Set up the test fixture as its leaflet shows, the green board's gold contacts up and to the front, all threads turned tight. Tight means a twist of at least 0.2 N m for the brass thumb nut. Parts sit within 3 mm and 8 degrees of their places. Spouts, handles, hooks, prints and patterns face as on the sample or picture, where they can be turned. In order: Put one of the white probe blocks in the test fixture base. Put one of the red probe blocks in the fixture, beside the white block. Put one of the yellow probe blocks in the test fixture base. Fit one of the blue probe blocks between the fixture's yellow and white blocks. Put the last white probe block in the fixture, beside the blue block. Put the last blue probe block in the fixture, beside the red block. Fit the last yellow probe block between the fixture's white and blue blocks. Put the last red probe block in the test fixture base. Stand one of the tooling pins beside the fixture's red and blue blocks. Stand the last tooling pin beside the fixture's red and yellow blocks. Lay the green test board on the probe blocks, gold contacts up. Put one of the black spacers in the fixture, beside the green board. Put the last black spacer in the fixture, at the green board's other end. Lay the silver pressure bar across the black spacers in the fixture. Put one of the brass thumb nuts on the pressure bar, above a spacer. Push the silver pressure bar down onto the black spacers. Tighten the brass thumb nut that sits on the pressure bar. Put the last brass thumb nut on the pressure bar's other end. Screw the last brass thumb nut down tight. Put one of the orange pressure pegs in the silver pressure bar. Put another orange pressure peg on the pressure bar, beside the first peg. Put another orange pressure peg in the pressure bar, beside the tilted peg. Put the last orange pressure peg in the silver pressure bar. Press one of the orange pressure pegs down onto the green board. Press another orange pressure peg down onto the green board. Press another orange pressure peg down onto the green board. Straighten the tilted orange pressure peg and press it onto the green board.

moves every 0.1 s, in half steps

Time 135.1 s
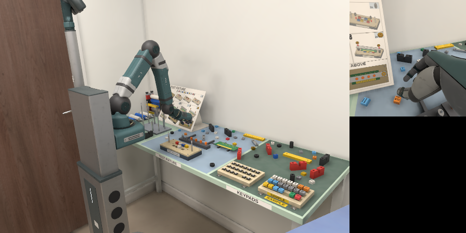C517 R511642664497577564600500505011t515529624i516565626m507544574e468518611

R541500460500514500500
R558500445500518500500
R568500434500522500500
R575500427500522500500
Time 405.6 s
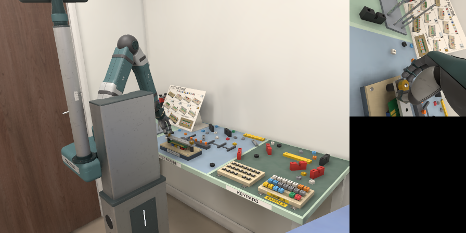C517 R482642623525597494524500597029t515524624i524568626m506569625e446510567

Rt500504500i500494500m500496500
Ri500494500m500496500
Rt500503500i500494500m500496500
Rt500504500i500494500m500496500
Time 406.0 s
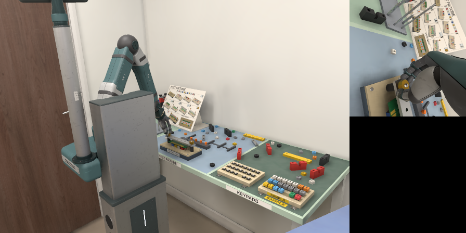C517 R482642623525597494524500597021t515527624i524561626m506564625e446510567

Rt500504500i500494500m500496500
Rt500499500i500499499m500496500
R500500500t500508498i499495498m500497499
Rt502524492i497487495m499491495
Rt504538484i496481492m499484492
Rt505540481i496479491m499482491
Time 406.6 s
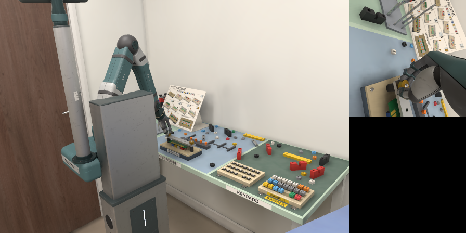C517 R482642623525597494524500597015t516530624i524558625m506562625e446510567

Ri496478491m499482491
Ri495479491m499481491
hold
Rt504539480
